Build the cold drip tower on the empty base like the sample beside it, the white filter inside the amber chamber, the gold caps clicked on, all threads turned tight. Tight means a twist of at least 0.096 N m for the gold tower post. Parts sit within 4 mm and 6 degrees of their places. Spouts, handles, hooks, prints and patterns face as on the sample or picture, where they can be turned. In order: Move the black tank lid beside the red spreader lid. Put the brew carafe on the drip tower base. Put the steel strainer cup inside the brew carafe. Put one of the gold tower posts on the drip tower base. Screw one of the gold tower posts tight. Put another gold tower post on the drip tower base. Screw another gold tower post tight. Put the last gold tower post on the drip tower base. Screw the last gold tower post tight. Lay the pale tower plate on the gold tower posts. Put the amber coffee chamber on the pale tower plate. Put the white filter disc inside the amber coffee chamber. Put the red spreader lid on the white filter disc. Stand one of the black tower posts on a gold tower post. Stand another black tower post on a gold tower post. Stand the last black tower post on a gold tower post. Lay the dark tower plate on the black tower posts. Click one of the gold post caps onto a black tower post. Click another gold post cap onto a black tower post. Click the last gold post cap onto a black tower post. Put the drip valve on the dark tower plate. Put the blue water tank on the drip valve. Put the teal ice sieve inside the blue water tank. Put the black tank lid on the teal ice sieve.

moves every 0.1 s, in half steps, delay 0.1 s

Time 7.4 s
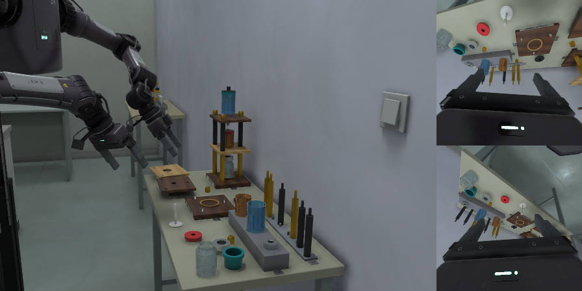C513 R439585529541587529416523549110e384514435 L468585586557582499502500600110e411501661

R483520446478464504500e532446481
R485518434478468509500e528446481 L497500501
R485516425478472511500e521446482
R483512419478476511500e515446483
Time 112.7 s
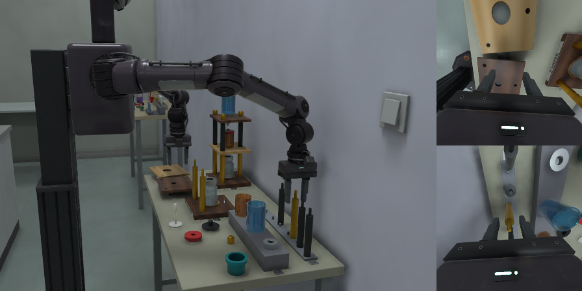C513 R563620554499600500404499474043e504519519 L459625683500600500596500527060e400521711

R497522497
R497510497
R496504499
hold
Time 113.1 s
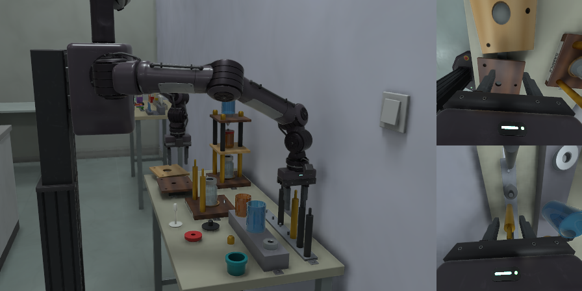C513 R563624554501600500404501474034e504521519 L459625683500600500596500527060e400521711

hold
hold
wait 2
R497494497
R497488497
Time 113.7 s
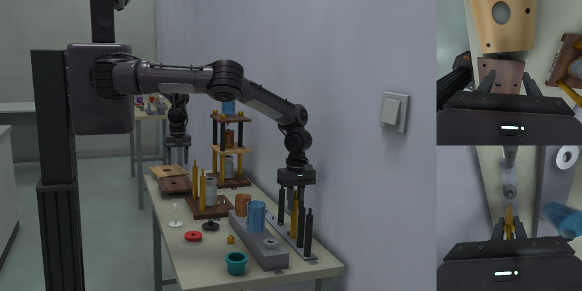C513 R563623554500600500404500474020e504521519 L459625683500600500596500527060e400521711

R499472499
R496458502
R489438512500498500500
R481426520500494503500
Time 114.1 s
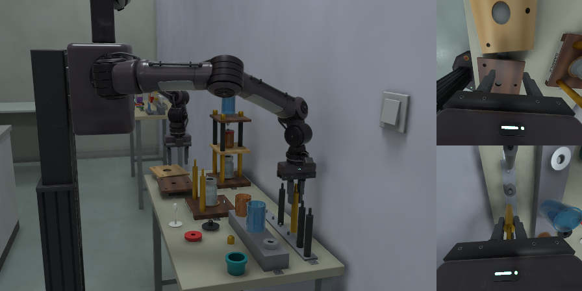C513 R562613556500600500404500473020e504516517 L459625683500600500596500527060e400521711

R471426533500478500500
R460440545500458500500
R453464552500434500500e498464520
R452488556500412500500e499470530
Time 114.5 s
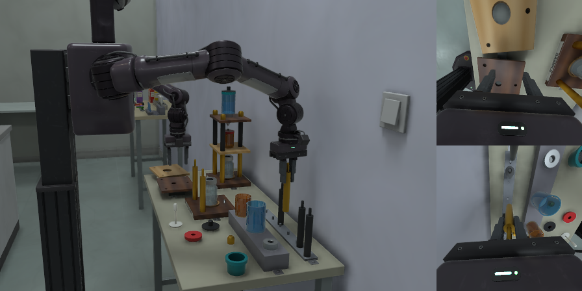C513 R554602565500600500417500445020e503507517 L459625683500600500596500527060e400521711

R452504556500400500500e499476535
R453512555501396501500
R455514554501392501500e502500532
R455512554500390500500e502504535
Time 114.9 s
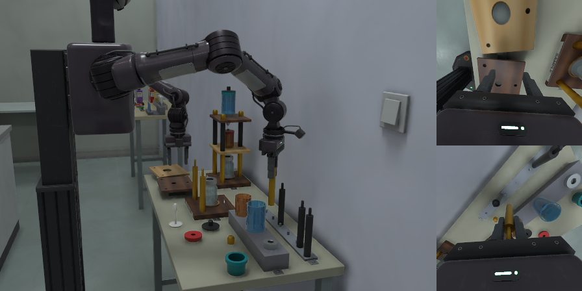C513 R545605578500600500481500402020e503503523 L459625683500600500596500527060e400521711

R452512554500392500500
R452512554501392501500e500500541
R453510555503392500500e498498542
R453508555503392500500e496494548
